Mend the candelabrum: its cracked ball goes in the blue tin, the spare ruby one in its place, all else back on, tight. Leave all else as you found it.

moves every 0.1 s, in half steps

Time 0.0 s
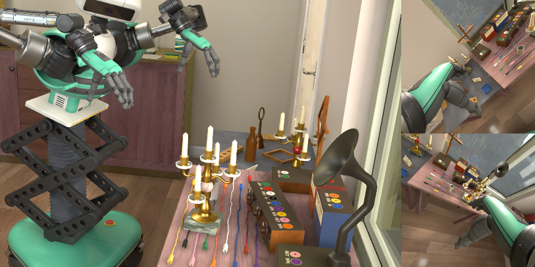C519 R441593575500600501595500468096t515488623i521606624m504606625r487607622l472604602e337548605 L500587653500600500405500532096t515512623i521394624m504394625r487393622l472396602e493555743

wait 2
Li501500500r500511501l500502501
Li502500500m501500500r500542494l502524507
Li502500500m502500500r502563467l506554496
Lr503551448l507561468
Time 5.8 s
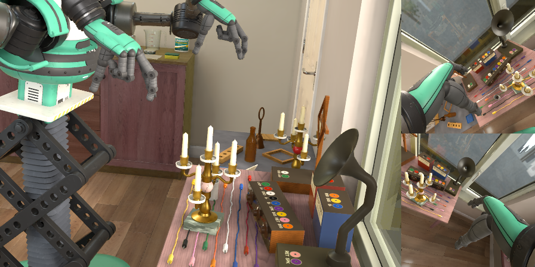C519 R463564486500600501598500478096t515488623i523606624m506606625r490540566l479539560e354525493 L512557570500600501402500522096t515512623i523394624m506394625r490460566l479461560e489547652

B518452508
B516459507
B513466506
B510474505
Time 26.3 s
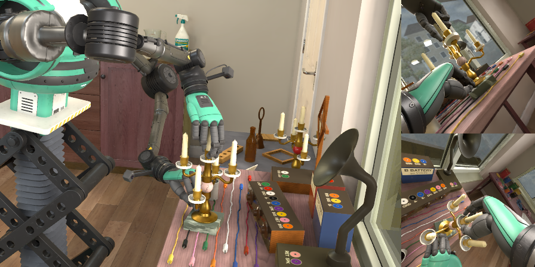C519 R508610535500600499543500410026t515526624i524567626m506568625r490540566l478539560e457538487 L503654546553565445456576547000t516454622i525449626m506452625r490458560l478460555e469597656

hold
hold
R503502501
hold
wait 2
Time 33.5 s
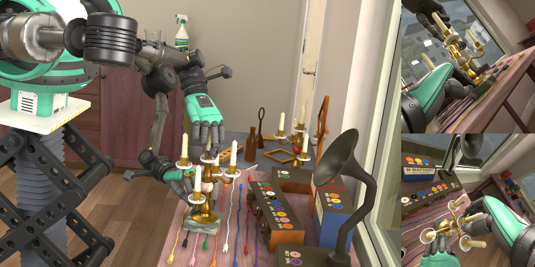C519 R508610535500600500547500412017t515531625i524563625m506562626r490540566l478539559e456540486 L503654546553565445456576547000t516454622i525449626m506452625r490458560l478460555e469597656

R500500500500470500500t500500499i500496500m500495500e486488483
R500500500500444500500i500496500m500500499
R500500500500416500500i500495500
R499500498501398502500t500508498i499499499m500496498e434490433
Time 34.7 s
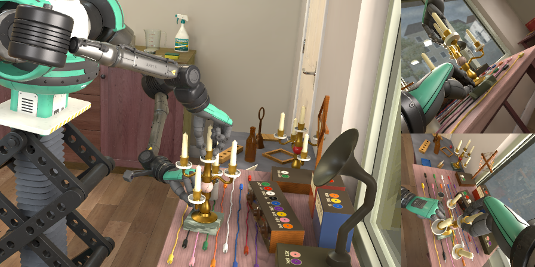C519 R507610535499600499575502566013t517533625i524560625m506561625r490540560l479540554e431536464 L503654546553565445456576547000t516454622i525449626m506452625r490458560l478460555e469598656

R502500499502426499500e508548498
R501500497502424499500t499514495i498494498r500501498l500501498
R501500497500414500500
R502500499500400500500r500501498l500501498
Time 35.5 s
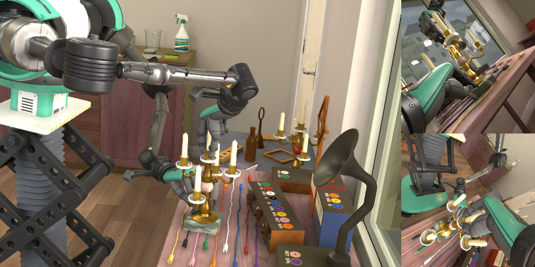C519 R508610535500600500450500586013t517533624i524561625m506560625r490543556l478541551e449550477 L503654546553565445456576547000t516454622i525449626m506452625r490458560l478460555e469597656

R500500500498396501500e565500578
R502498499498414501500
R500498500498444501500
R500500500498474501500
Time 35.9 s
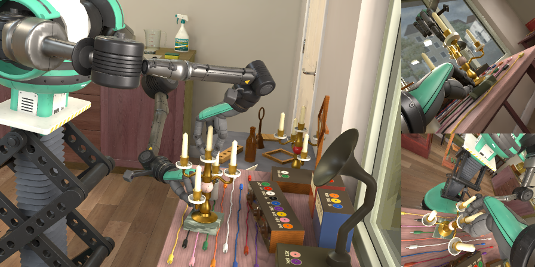C519 R508610535499600500414499551013t516533624i524561625m506560625r490543556l478541551e459550489 L503654546553565445456576547000t516454622i525449626m506452625r490458560l478460555e469597656

Rt497509497i499496498m500494497
hold
Ri499496499
Rt500504499i500498500m500497499
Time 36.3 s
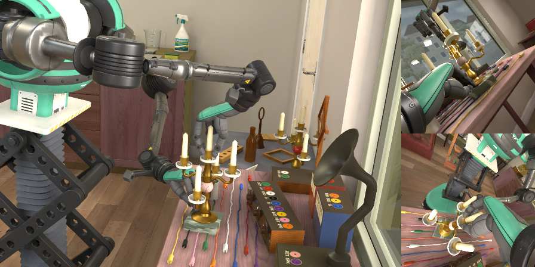C519 R508610535499600500413499549014t515532624i524561625m506560625r490543556l478541551e459550490 L503654546553565445456576547000t516454622i525449626m506452625r490458560l478460555e469597656

R500498500500504500500t501500500i500500501m500500501
R500498500500506500500t501499500i500501500m500501500
R500500500500506500500t501499500i500502500m500501500
R500500500500522500500t501498500i500502499m500502499
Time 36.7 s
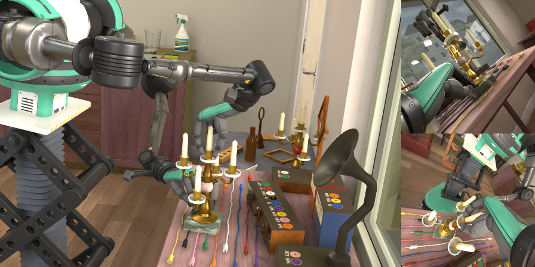C519 R508610535499600500415500552018t516530625i524563626m506562626r490543556l478541551e459550490 L503654546553565445456576547000t516454622i525449626m506452625r490458560l478460555e469597656

R499500498500546500500t501497500i500503500m500503500e478496465
R499500498499574498500t500496500i500504500m500505500r500499502l501498502
R499498498499596498500t499497500r500498506l501498506
R499496498500608500500r500499504l500500504e429492424
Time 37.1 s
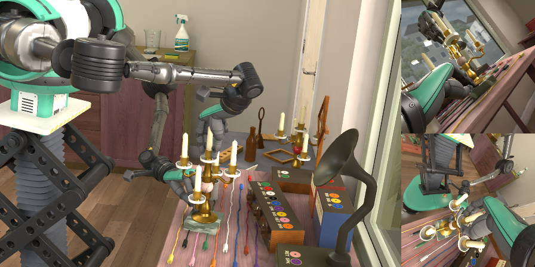C519 R508610535500600499456501590026t516526625i524567625m506567626r490541560l479539555e452550480 L503654546553565445456576547000t516454622i525449626m506452625r490458560l478460555e469598656

R497498499500612500500t499500500r501497504l500500503
R498498501500612500500r501498504l500500502e420480435
R498500501502612499500
R501498502501602497500r500500502l500500502e442462464
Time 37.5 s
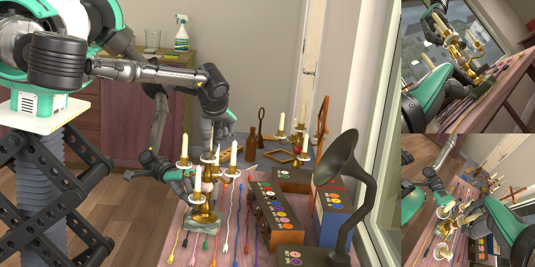C519 R508610535499600499524502597026t515526625i524567625m506567626r491539564l478540557e437546467 L503654546553565445456576547000t516454622i525449626m506452625r490458560l478460555e469598656

R501498502501588497500r499501502l501499502
R499498503500580500500
R499500503500576500500e484464495
R499498503500574500500e500462506
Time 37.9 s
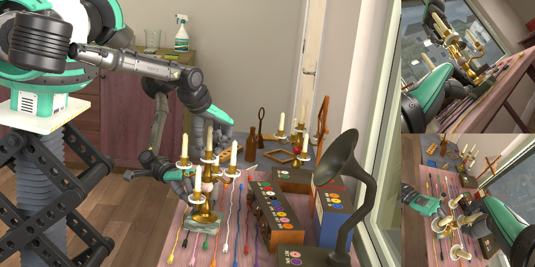C519 R508610535499600499578501563026t515526625i524567625m506567626r490540566l479539559e431539464 L503654546553565445456576547000t516454622i525449626m506452625r490458560l478460555e469597656

R499498503500572500500
R501502502500580500500
R503500501499592498500
R503498501499602498500e550496530
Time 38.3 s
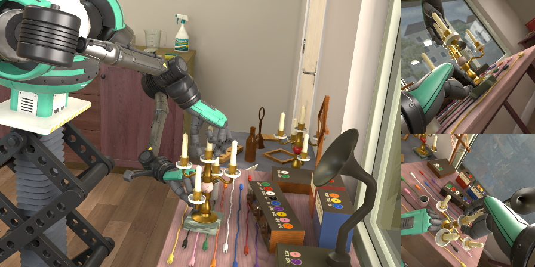C519 R507611535499600500600501508026t515526625i524567625m506567626r490540566l479539559e434536466 L503654546553565445456576547000t516454622i525449626m506452625r490458560l478460555e469597656

R503498501500608500500
R503500501498612501500e579492563
R503500501498614501500
R503498501498610501500e575506575
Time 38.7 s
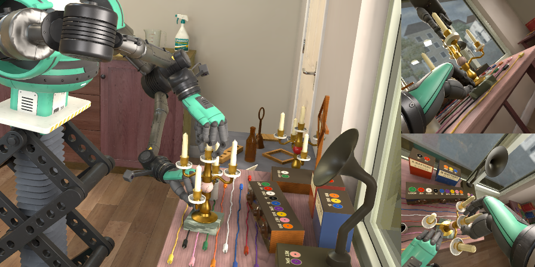C519 R508610535500600500576500435026t515526625i524567625m506567626r490540566l479539559e448536477 L503654546553565445456576547000t516454622i525449626m506452625r490458560l478460555e469597656

R500502500499594503500
R500502500499570503500
R500498500499538503500
R497500499
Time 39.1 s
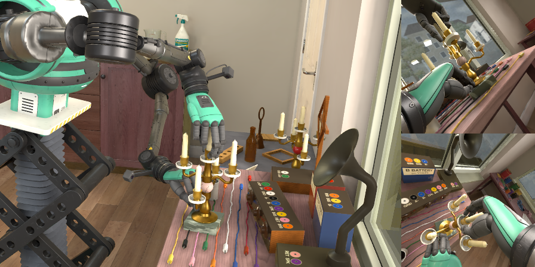C519 R508610535500600500544500410026t515526625i524567625m506567626r490540566l479539559e457538487 L503654546553565445456576547000t516454622i526449626m506452625r490458560l478460555e469598656

hold
hold
R501500502500498500500t500505500i500496500m500495500
R499500503500496500500t500506500i500495500m500494500
R498500501500494500500i500495500m500494500
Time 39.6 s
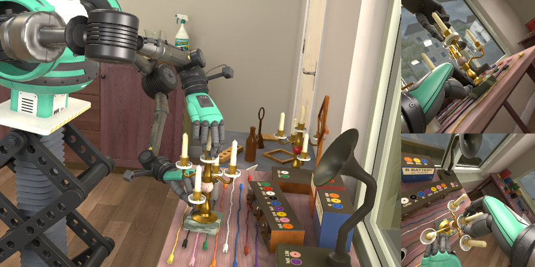C519 R508610536499600500545500411019t515530625i524564625m506564626r490540566l479539559e457538487 L503654546553565445456576547000t516454622i526449626m506452625r490458560l478460555e469598656

R499500498500488500500t500505500i500495500m500494500
R500500500500468500500t500501500i500494500m500499500e483486480
R500500500500444500500t500505498i499498499m500497498
R498500501500416500500t501511496i499497498m500495497r500500497l500501498
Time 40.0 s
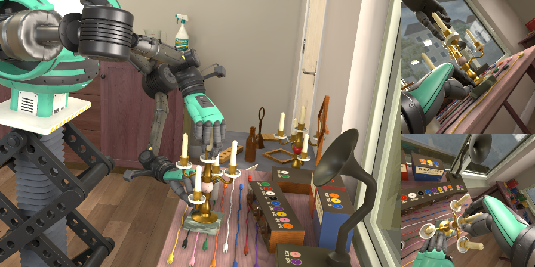C519 R508610535499600499563500423015t515532625i524561626m506562626r490540566l479539559e453536483 L503654546553565445456576547000t516454622i526449626m506452625r490458560l478460555e469597656

R499500498500398500500t501513496i498496498m499493497l501500497e434492431
R499498498500390500500t501513496i499494498r500500497l501500497
R499498498500388500500t500513496r500500497l501501498e420500435
R499498498502392499500l500500498
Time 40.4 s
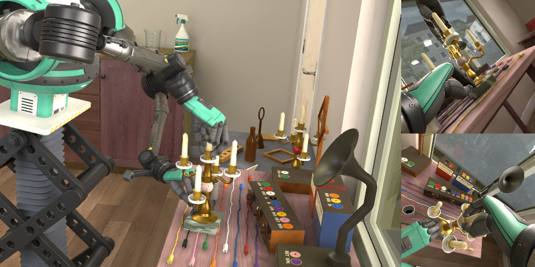C519 R507610535499600498599501487013t516533624i524561625m506561625r490540562l479539556e439536470 L503654546553565445456576547000t516454622i526449626m506452625r490458560l478460555e469598656

R500498500502398499500r500500497l500500498e445490465
R500498500502408499500
R500498500503420501500r500501497l500501498
R500500500503428501500
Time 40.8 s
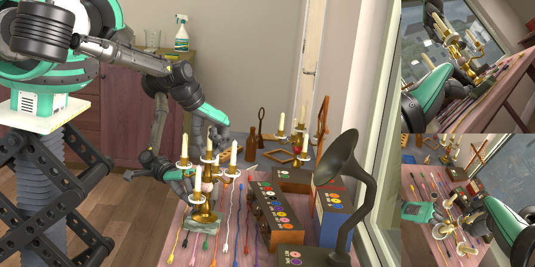C519 R507610535499600499586502551013t515534624i524561625m505561626r490540559l479540554e431534465 L503654546553565445456576547000t516454622i526449626m506452625r490458560l478460555e469597656

R502498499502428499500e501528496
R502498499500424500500r500501498l500501498e507556496
R502498499500422500500e518564503
R502498499502412499500e530560514
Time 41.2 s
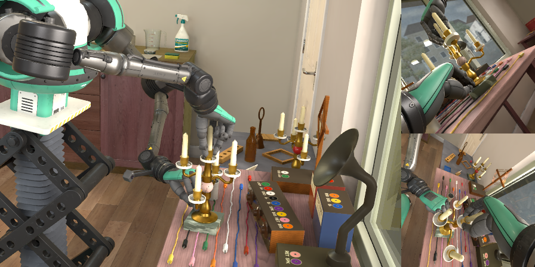C519 R507610535499600499555502583013t515533624i524561625m505561625r490541557l478541552e433543465 L503654546553565445456576547000t516454622i526449626m506452625r490458560l478460555e469597656

R502498499502400499500r500502499
R502498499500390500500
R501498502500386500500
R501498502500384500500e580508573
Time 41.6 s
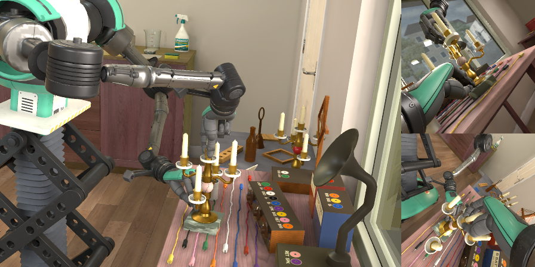C519 R508610535500600499478500597013t515533624i524561625m505561625r490543556l478541551e445551473 L503654546553565445456576547000t516454622i526449626m506452625r490458560l478460555e469598656

R501498502500384500500
R501498502498396501500e568490579
R499498503498414501500
R498498501496444501500
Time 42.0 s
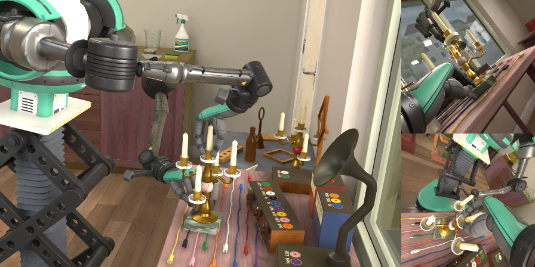C519 R508610535500600501419500558013t516533624i524561625m505560625r490543556l478541551e458551487 L503654546553565445456576547000t516454622i526449626m506452625r490458560l478460555e469598656

R500498500496474501500
hold
R498498501497498499500
Rt499513496l500501500
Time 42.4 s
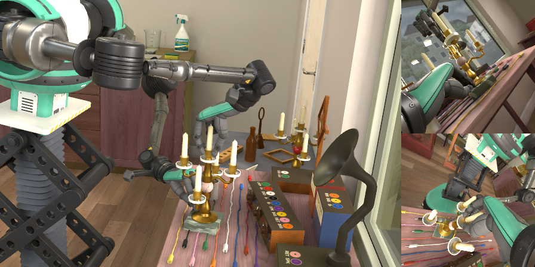C519 R508610535500600500413500549013t516533624i524560625m505560625r490543556l478541551e459551490 L503654546553565445456576547000t516454622i526449626m506452625r490458560l478460555e469598656

Rt498512496
Rt499513496
Rt500506498i499497499m500497499
R500498500498502501500t501500500i500501500m500501500l500499500
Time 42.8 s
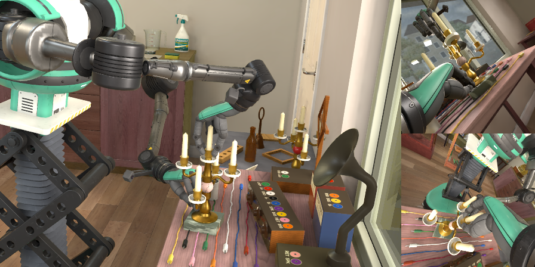C519 R508610535500600500412500548013t515533624i524560625m505560625r490543556l478542551e459551490 L503654546553565445456576547000t516454622i526449626m506452625r490458560l478460555e469598656

R500498500498506501500t501499500
R500498500500508500500t500499500i500502500m500502500
R500500500499522498500t500498500i500502500m500502500e491494484
R500500500499544498500t500497500i500504500m500503500
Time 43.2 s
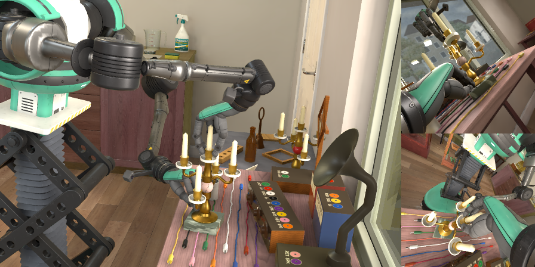C519 R508610536500600499416500555018t516530624i524563625m505563626r490543556l477541551e458550489 L503654546553565445456576547000t516454622i526449626m506452625r490458560l478460555e469598656

R499500498500574500500t500496500i500504500m500505500r500499502l501498502
R497500497500596500500r500498506l501498505e441498427
R499500496500610500500m501502500r500498504l501498505
R499498498500614500500i500501500r500497504e422486427
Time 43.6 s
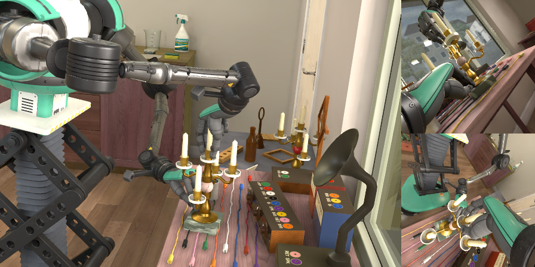C519 R508610535500600498464501593026t515526624i524566625m506567626r490541560l478539555e448550476 L503654546553565445456576547000t516454622i526449626m506452625r490458560l478460555e469598656

R500498500502612499500r500498503
R498498501501610497500r500499503l501500502e426472448
R498500501499602498500e442462464
R499498503499590498500r500500502
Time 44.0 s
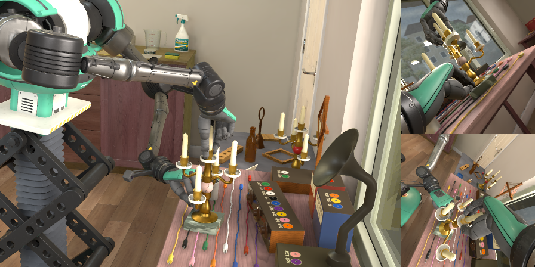C519 R508610535499600499532501595026t515526624i524567625m506567626r490539563l479539557e434544465 L503654546553565445456576547000t516454622i526449626m506452625r490458560l478460555e469597656

R499500503502582499500r500500502l500500502
R499500503502578499500e486466496
R499498503500574500500r500501501
R501500502500574500500e506476506
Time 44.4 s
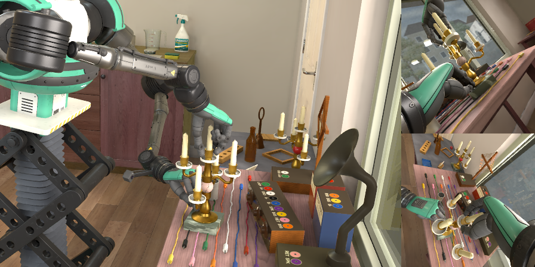C519 R507610535499600499582501557026t515526624i524567625m506567626r490540566l479539559e430538464 L503654546553565445456576547000t516454622i526449626m506452625r490458560l478460555e469598656

R501500502500580500500
R503498501499592498500
R503500501499602498500
R503498501500610500500e571496551
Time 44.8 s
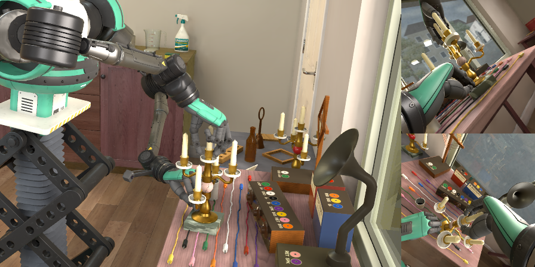C519 R507610536499600500600501498026t515526624i524567625m506567626r491540566l479539559e436537468 L503654546553565445456576547000t516454622i526449626m506452625r490458560l478460555e469598656

R503500501500612500500
R503500501498614501500e583500576
R500502500498608501500
R500500500498592501500
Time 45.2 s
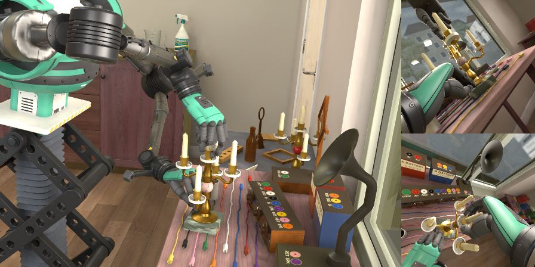C519 R508610536500600500569500428026t515526624i524567625m506567626r491540566l479539559e452537481 L503654546553565445456576547000t516454622i526449626m506452625r490458560l478460555e469597656

R500500500499568503500
R500500500499536503500
Re508496512
hold
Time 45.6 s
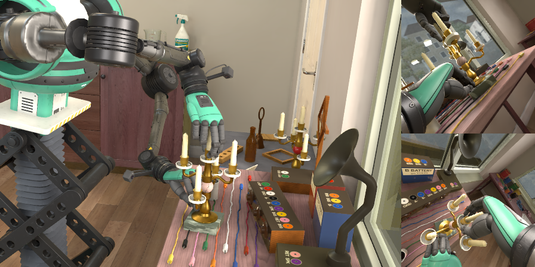C519 R508610536500600499544499410026t515526624i524567625m506567626r491540566l479539559e457539487 L503654546553565445456576547000t516454622i526449626m506452625r490458560l478460555e469598656

hold
hold
R499500498501498502500t500505500i500496500m500495500
R499500498501496502500
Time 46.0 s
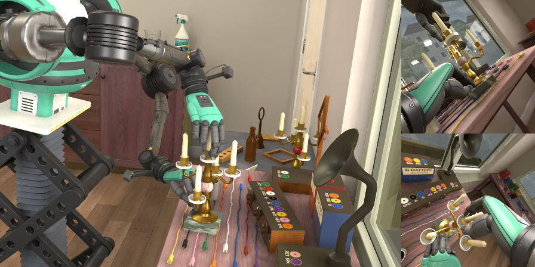C519 R508610535499600499545500411022t516528624i524565625m506565626r491540566l479539559e457539487 L503654546553565445456576547000t516454622i526449626m506452625r490458560l478460555e469598656

R499500498500494500500t499505500i500496500m500494500
R500500500500488500500t499504500i500495500m500494500
R500498500500470500500t500502500m500494500
R500498500502448499500t500499500i500495500m500499499
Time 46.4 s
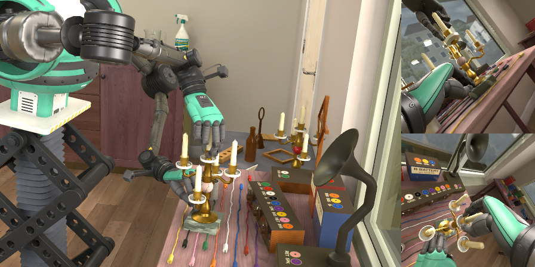C519 R508610535499600499558500419015t515531625i524561626m507560627r491540566l479539559e455538485 L503654546553565445456576547000t516454622i526449626m506452625r490458560l478460555e469598656

R500500500502422499500t500505498i499499499m500497498e454488450
R498500501502404499500t500511497i499497499m499495497r500500498l500501498
R497500499500396500500t501516495i499496498m499492497r500500497l501500497
R497500499500396500500t501515496i499494498l501500497e425502438
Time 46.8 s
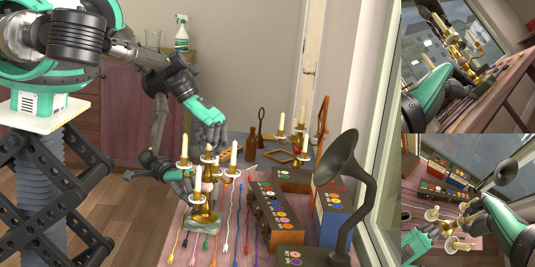C519 R507610535499600499596501472013t515533624i524561625m506560626r491540564l479539557e444537473 L503654546553565445456576547000t516454622i526449626m506452625r490458560l478460555e469598656

R499498498502396499500i499493498r500500497l501501497
R500498500502396499500r500500497l500500497e439500461
R499500498502406499500l500500498e457484476
R499500498503418501500r499500497l500500498
